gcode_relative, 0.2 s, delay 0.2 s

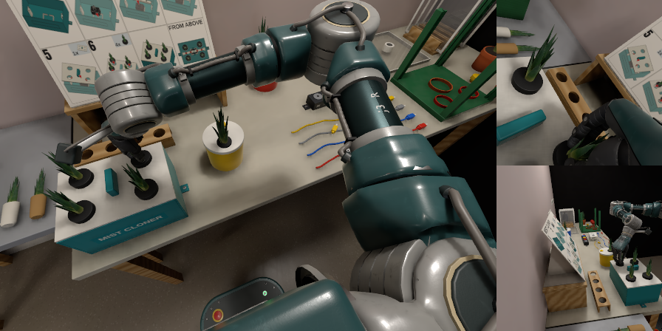R 483 105 150, 0 0 -100, 86 52 0, 11, tips 16 33 125, 23 58 125, 6 60 125, -10 42 59, -21 40 54. Base. Head -22 57. Camera 118 -28 557, 50 -20 -84, -37 -93 0

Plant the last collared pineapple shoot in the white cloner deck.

G91 G1 X0.4 Y0.0 Z-0.2 A0.0 B0.0 C0.0 S0.0
